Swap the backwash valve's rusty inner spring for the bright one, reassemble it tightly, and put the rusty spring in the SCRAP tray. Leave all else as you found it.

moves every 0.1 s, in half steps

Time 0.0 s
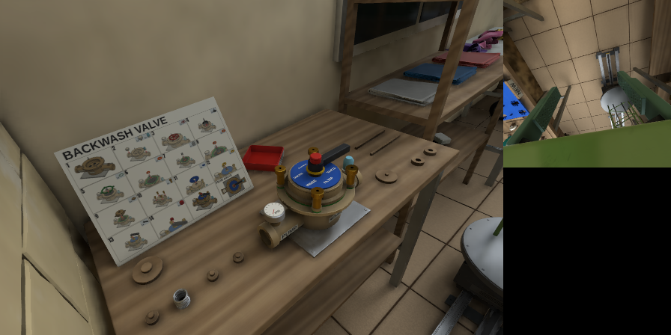C535 R645558249500600500439500579104e686404307

hold
B502500496
B507500487
B513500475
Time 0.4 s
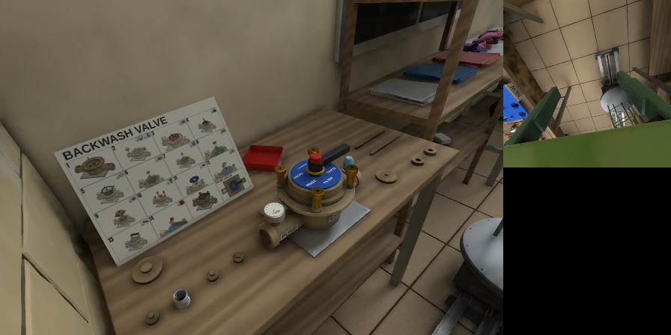C535 R640558251500600500441500581104e683404308

B520500462
B526501450
B531503441
B535504434
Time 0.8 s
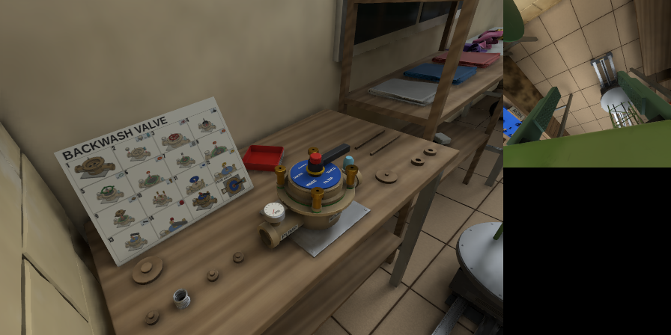C535 R605558266500600500455500589104e659404315

B538506429
B539508425
B539510424
B537513426
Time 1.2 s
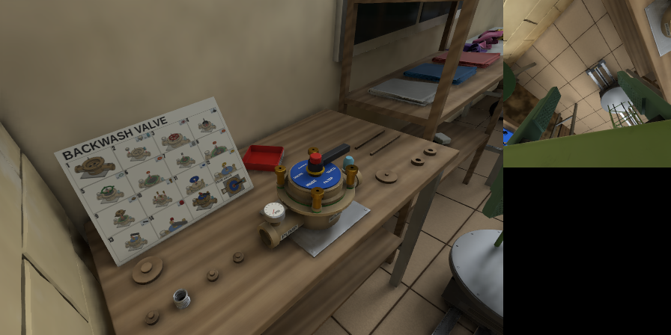C535 R562558295500600500476500597104e626404330

B534514430
B531514436
B526514443
B521513453
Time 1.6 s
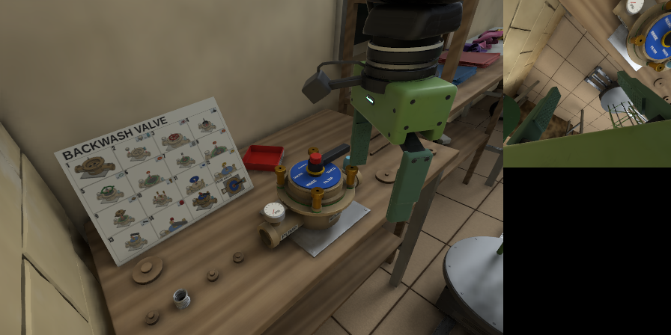C535 R533559322500600500495500600104e602404346

B515510464
B510507476
B504503489
hold
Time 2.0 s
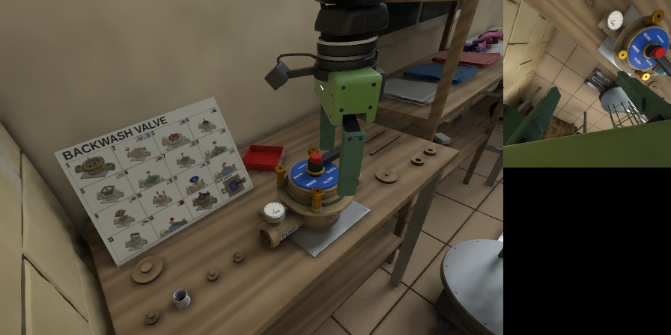C535 R526559331500600500501500600104e593404353

hold
hold
hold
hold
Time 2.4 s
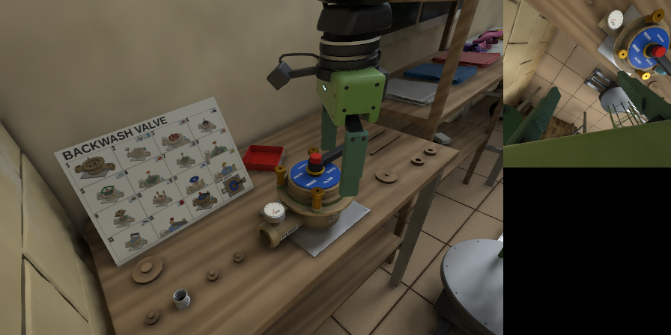C535 R526558331500600500501500600104e594404353

R502504523500488500500
R505510548500476500500
R506516581500470500500
R508522604500466500500
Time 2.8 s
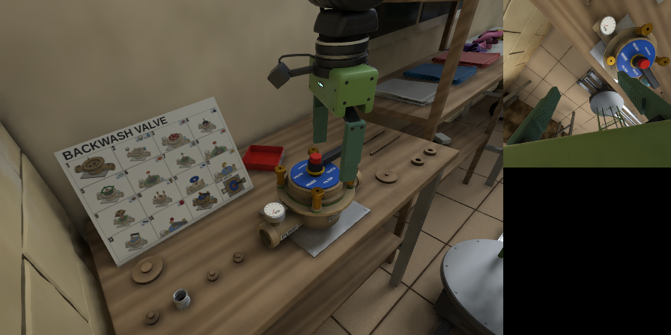C535 R527561344500600500483500598104e592403359

R509528617500462500500
R510530618500462500500
R511534616500462500500
R510538612500462500500
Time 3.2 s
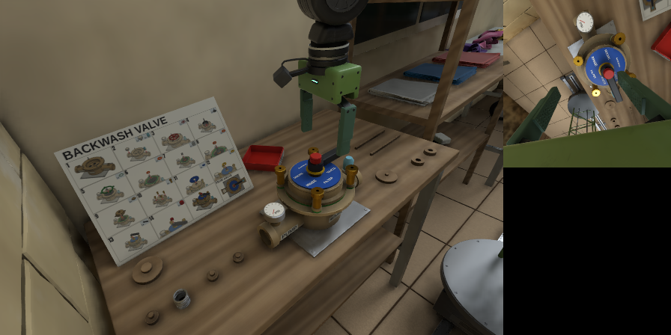C535 R530568370500600499455501589104e588404375

R508542589502466499500
R505542559502474499500
R502534528500484500500
R501526511
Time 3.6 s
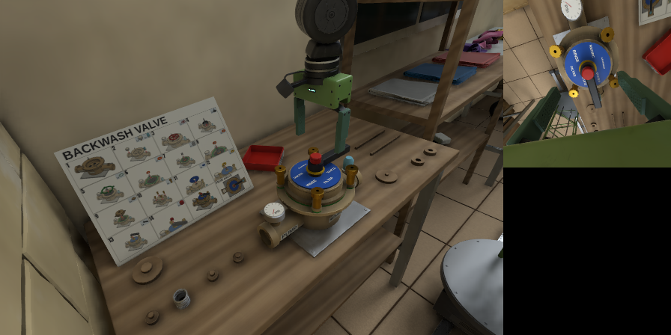C535 R530576381500600499441501580104e583409384

hold
R499504498
hold
hold
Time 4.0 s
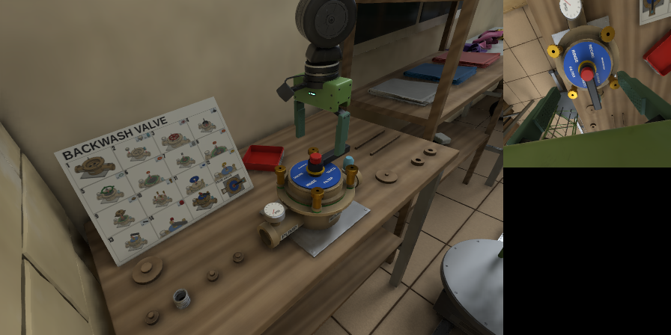C535 R530578381500600499441500581104e582411384

R495530498500498500460
R489558496500496500460
R490566498500498500460
R499552498500500500460
